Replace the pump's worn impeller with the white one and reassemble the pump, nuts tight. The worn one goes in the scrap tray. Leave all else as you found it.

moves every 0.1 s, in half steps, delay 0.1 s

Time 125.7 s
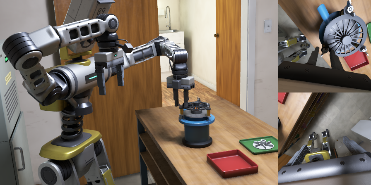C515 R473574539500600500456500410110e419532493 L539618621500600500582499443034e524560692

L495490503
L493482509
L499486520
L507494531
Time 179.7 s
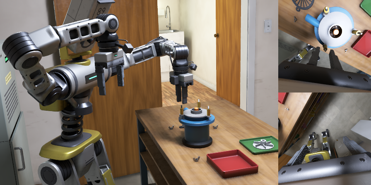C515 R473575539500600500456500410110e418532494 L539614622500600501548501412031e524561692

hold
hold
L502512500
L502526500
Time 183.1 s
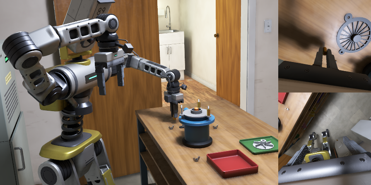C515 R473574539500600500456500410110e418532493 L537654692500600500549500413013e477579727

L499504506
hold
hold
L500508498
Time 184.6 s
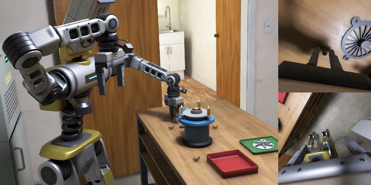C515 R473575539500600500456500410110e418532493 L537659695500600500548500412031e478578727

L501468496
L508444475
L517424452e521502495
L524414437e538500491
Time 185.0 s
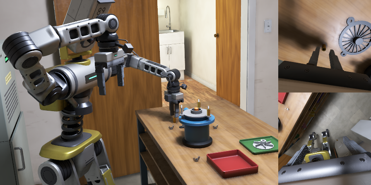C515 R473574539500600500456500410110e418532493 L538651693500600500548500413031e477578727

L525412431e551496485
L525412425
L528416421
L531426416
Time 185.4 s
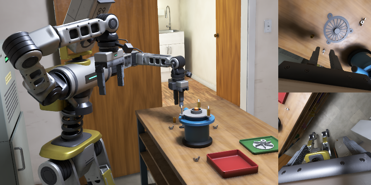C515 R473574539500600500456500410110e418532494 L543632678500600500548500412031e488577724

L534432410
L535440404
L535450400
L538464394
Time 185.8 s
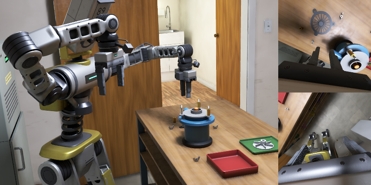C515 R473575539500600500456500410110e419532493 L550617659499600500548500412031e505571714

L539476391e573464420
L539490389e566466413
L539498389
L536508392
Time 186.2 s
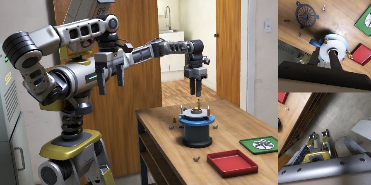C515 R473575539500600500456500410110e419532493 L558611635499600500548501413031e522563697

L535514400
L527514425
L517510452
L509504479
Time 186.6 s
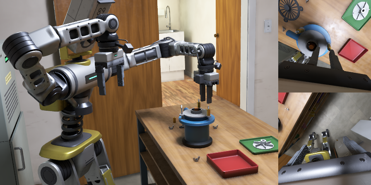C515 R473575539500600500456500410110e418532494 L565613614499600501548501413031e531561677

hold
hold
hold
hold
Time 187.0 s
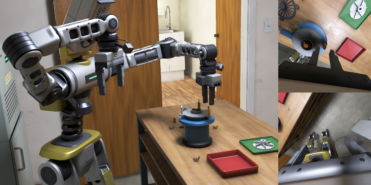C515 R473574539500600500456500410110e418532493 L567614612499600500548500412031e532561675

L500514502
L500528502
L500540500
L500544500
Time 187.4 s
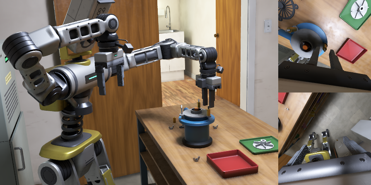C515 R473574539500600500456500410110e418532493 L567618612500600500548500412031e532563675

L500532500
L500516500500500498470
L500506500
L500502500
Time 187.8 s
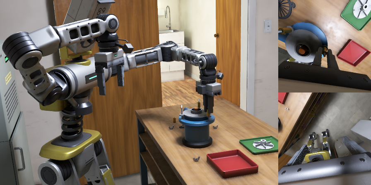C515 R473574539500600500456500410110e418532493 L567623612500600500548500412013e532565675

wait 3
L500488500
L500470500
L500444500
L501432504
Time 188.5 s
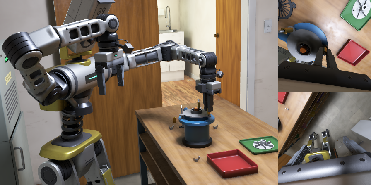C515 R473575539500600500456500410110e418532493 L567621612500600500548500412013e532564675

L517452523
L534490545
L549534566
L555568577e493526531
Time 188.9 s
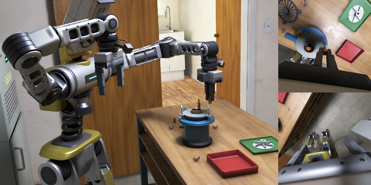C515 R473575539500600500456500410110e418532493 L570611617500600500548500412013e531561677

L557588581e494528527
L557592579e495536521
L555596577e498542512
L554596575e504542501
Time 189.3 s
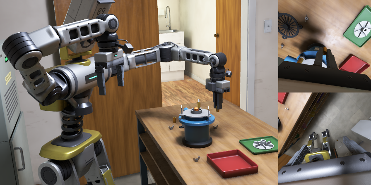C515 R473575539500600500456500410110e418532493 L582629634500600500548500412013e530568683

L552596571e506542489
L547592564
L535572550
L524548532
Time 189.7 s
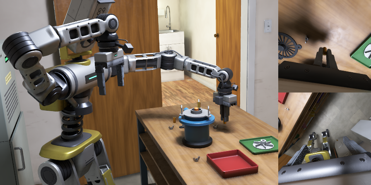C515 R473575539500600500456500410110e418532493 L593649649500600500548500412013e531578681

L512522514
hold
hold
hold
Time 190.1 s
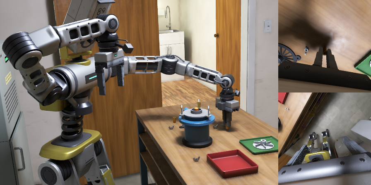C515 R473574539500600500456500410110e418532493 L596656654500600500548500412013e531581679

L500510498
L502518498
L502518498
L500512500500500502518
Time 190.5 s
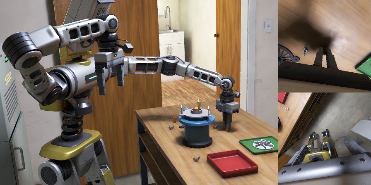C515 R473575539500600500456500410110e418532493 L597658653500600500548500412013e532582678

hold
L500502500500500500500
hold
L500500500
hold
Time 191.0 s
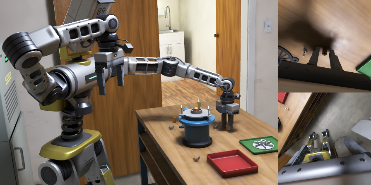C515 R473575539500600500456500410110e418532493 L597659653500600500548500412031e532583676

hold
L500494500
L500488500
L500480500
L496468499
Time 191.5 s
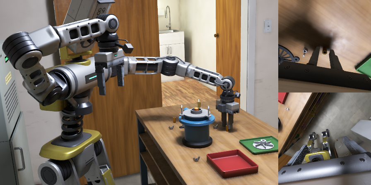C515 R473575539500600500456500410110e418532493 L597658653500600500548500412031e532583677

L475442492
L452418483
L439402477
L433398476
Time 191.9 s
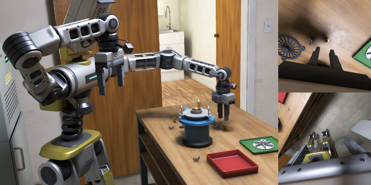C515 R473574539500600500456500410110e419532493 L590644651500600500548500412031e529576685

L429398473
L427400473
L422410470
L420426470e480472523
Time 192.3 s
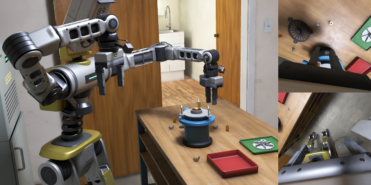C515 R473575539500600500456500410110e419532493 L574622645501600500548500412031e524568695

L431456473e485484518
L450482480e490494513
L475498492
L492500497
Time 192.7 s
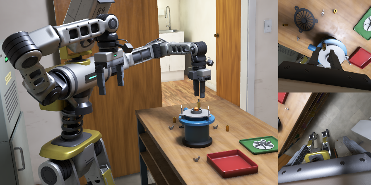C515 R473574539500600500456500410110e418532493 L561614640500600500548500412031e520565699

hold
hold
L500512498
L500526498498500500500
L500540500
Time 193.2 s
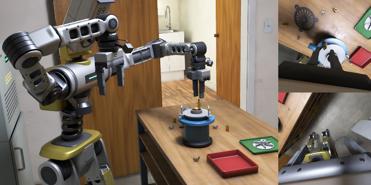C515 R473575539500600500456500410110e418532493 L561615640500600500548500412031e520565699

L500544500
L500532500
L500516500500500500470
hold
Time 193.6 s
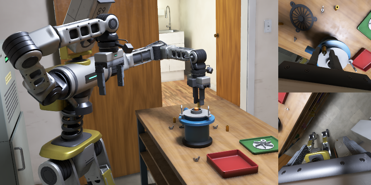C515 R473575539500600500456500410110e418532493 L561623640500600499548500412031e520567700

hold
hold
hold
hold
L500486500
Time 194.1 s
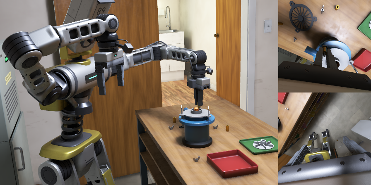C515 R473574539500600500456500410110e418532493 L561623640500600499548500412013e520568700

L500468500
L500444500
L503434505
L519454523
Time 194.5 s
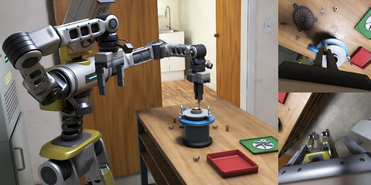C515 R473574539500600500456500410110e418532493 L561615640500600499548499412013e520566700

L536488544
L549534562
L556572571
L556590573
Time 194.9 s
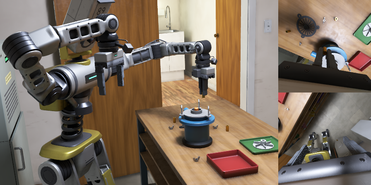C515 R473575539500600500456500410110e418532493 L569616650499600499548500413013e519566701

L552596569
L551600566e505520495
L551600564e512518486
L549596564
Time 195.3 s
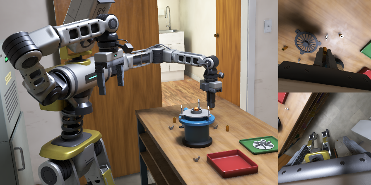C515 R473575539500600500456500410110e418532493 L581637665499600499548500413013e519572702

L546592559
L536572546
L524546528
L512522512
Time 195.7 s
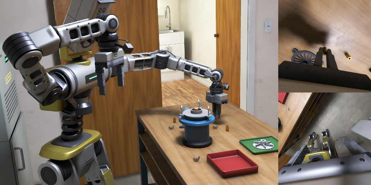C515 R473574539500600500456500410110e418532493 L589654677499600499548500413013e523578696

hold
hold
hold
L500510500
L500518500
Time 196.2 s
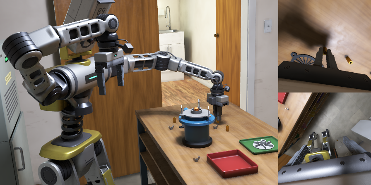C515 R473574539500600500456500410110e418532493 L590656678500600499548500412013e524579695

L500518500502500500500
L500512500502500500518
L498506500500500500500
hold
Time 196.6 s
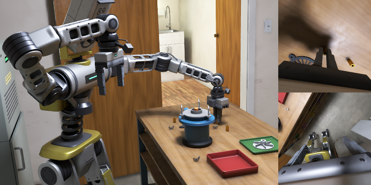C515 R473575539500600500456500410110e418532493 L590659678500600500548500412024e524580694

hold
hold
hold
L500494500
L500488500
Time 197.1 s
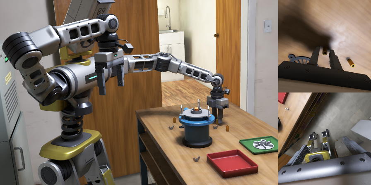C515 R473575539500600500456500410110e418532493 L590659678500600500548500412031e524580694

L500480500
L498466498500500500536
L490438484
L481414467
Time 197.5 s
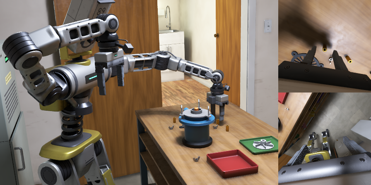C515 R473575539500600500456500410110e418532493 L590653677500600500548500412065e523579695

L471402453
L462404442
L455410433
L452418426
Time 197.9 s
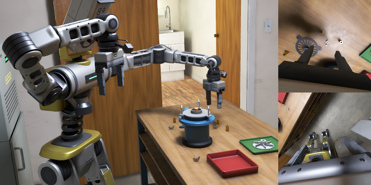C515 R473575539500600500456500410110e418532494 L583633666500600500548500412067e520572700

L447428419e501472496
L444436413
L441448406
L438462404
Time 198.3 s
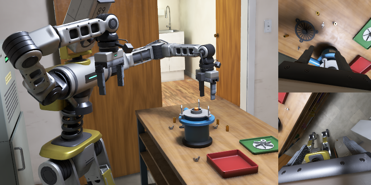C515 R473574539500600500456500410110e419531493 L571617648501600500548500413067e520566700

L438478404
L441490408
L454502428
L472506455e512488475
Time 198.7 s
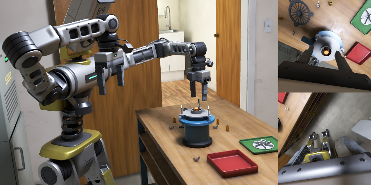C515 R473575539500600500456500410110e419532493 L558613628500600500548500412067e524563693

L487506480e503490490
Le500500500
hold
hold
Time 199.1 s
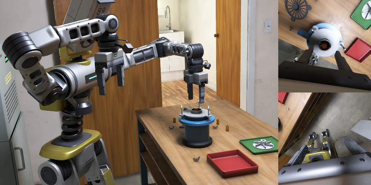C515 R473574539500600500456500410110e418532493 L556614624500600500548500412067e526562690

L500508500
L500518500
L500530502
L502540500
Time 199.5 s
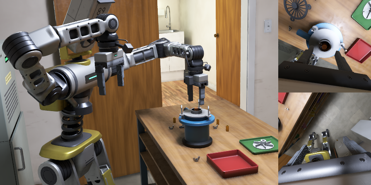C515 R473574539500600500456500410110e418532493 L556617624500600500548500412067e526563690

L502542500
L500538500
L500526500
L500514500500500500460
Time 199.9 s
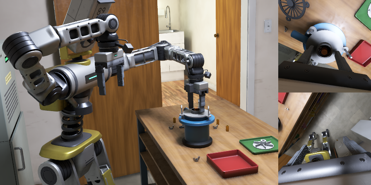C515 R473575539500600500456500410110e418532493 L556625624500600500548500412067e526566690

L500506500500500500460
L500502500500500500460
L500502500500500500490
L500502500500500500490
L500502500500500500490
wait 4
L500494500
L500484500
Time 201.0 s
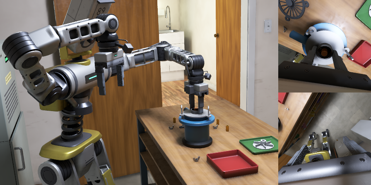C515 R473575539500600500456500410110e418532493 L556626624500600500548500412049e526567690

L500466500
L500452500
L500444500
L501444506
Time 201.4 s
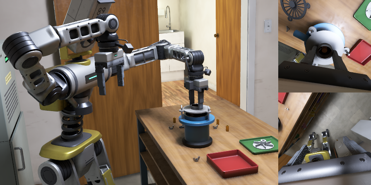C515 R473574539500600500456500410110e418532493 L556620624500600500548500412049e526565690

L514458545
L525476587
L532492612e458508563
L535502618
